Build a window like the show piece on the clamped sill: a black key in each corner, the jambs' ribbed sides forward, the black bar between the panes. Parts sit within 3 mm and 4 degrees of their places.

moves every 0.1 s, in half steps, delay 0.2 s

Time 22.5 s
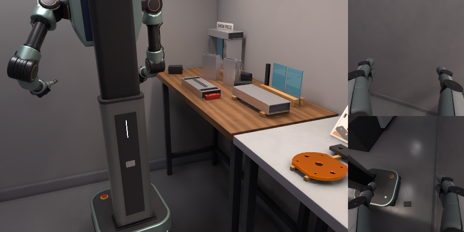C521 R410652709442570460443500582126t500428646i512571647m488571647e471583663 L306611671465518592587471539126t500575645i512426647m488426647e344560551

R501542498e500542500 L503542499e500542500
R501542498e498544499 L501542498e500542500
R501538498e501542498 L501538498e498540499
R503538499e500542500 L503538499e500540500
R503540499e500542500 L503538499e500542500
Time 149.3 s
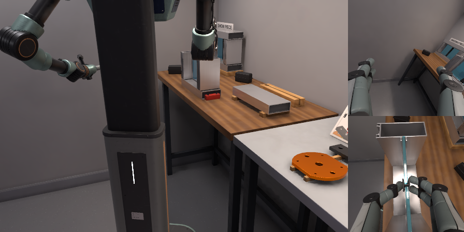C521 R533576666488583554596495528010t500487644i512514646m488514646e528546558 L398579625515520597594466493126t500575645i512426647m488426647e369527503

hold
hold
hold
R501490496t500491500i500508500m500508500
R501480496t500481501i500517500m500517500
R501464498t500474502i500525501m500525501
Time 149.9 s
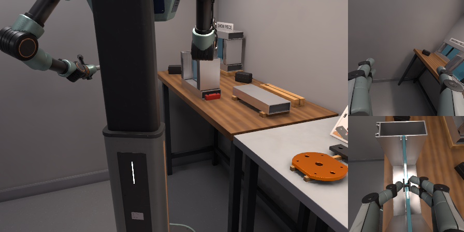C521 R533576666488583554596495528014t500485644i512516646m488516646e528546558 L398579625515520597594466493126t500575645i512426647m488426647e369527503

R501452498t500471501i500528501m500528501
R501442498t500471500i500529500m500529500
R501440498t500474500i500527500m500527500
R501452496t500484500m500519499
R501466496t500489499i500510499
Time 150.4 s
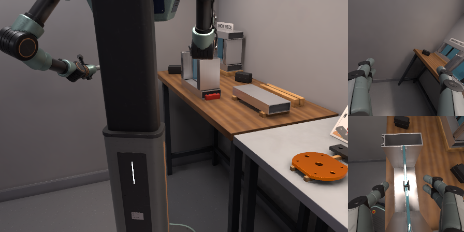C521 R533567666488583554596495528082t500450646i512549647m488549647e528545561 L398579625515520597594466493126t500575645i512426647m488426647e369527503

R501480498
hold
Rt500499500
hold
hold
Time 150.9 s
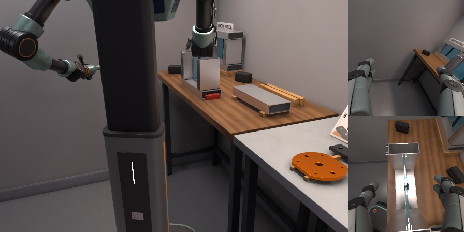C521 R533559666488583554596495528119t500431645i512568647m488567646e529544563 L398579625515520597594466493126t500575645i512426647m488426647e369527503

Rt500501500 B504502500
B511507500
R500500500 B519512500
B527517500
B534522500
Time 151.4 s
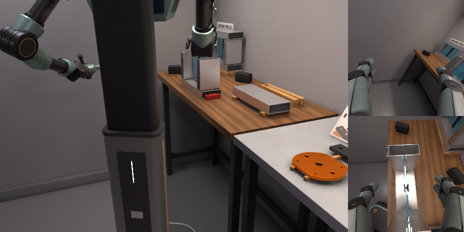C521 R533559668488583554596496528119t500432645i512568646m488567646e528544565 L398579627515520597594466492126t500575645i512426647m488426647e368527505

B542526499
B548530499
B552533500
B555535500
B557536499
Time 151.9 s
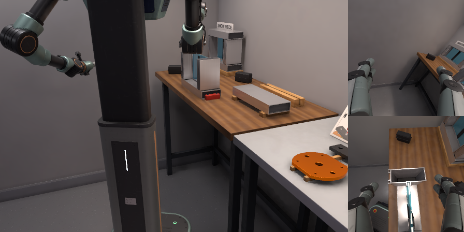C521 R523559691488583554596496528119t500432645i512568646m488567646e519544586 L388579650515520597594466492126t500575645i512426647m488426647e359527526

B561538499
B561538499
B561538500
B558536500
B556535500
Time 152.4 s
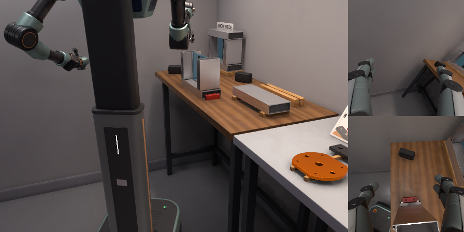C521 R509559725488583554596495528119t500432645i512568646m488567646e505544619 L374579685516520597594466492126t500575645i512426647m488426647e345527559

B552533499
B548530499
B541526500
B535522500
B529518500
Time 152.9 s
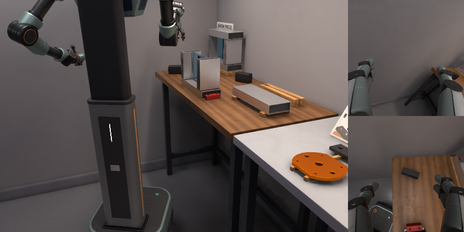C521 R496559756489584554596495528119t500432645i512568646m488567646e492544650 L361580716516521597594466492126t500575645i512426647m488426647e332527591

B521513500
B513508500
hold
hold
R504498493 B500500500
